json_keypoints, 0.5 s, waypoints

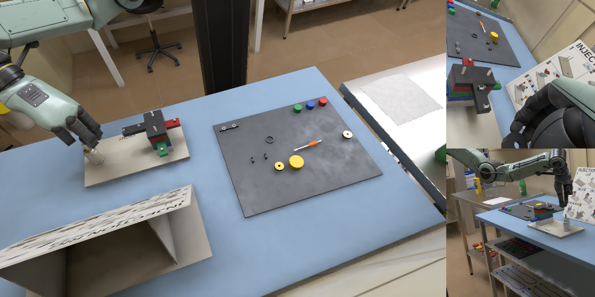R 687 -166 152, 0 1 -100, 31 95 1, 30, tips 20 29 149, 31 79 150, 8 78 149, -13 52 67. Base. Camera 936 246 600, -51 -14 -85, -20 98 -4
{"arm": {"points": [686.1, -167.0, 272.0, 679.0, -190.3, 151.8, 694.3, -142.4, 152.2], "thumb": [19.8, 29.1, 148.9], "index": [31.1, 78.6, 150.1], "middle": [8.1, 78.3, 149.5], "ring": [-13.4, 51.7, 67.2]}, "base": [0.0, 0.0, 0.000]}

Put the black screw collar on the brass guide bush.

{"arm": {"points": [688.7, -202.9, 256.2, 683.6, -220.0, 136.3, 694.4, -186.3, 136.2], "thumb": [20.4, 40.5, 147.0], "index": [30.3, 73.0, 148.8], "middle": [8.0, 73.5, 147.8], "ring": [-13.4, 51.8, 67.3]}}
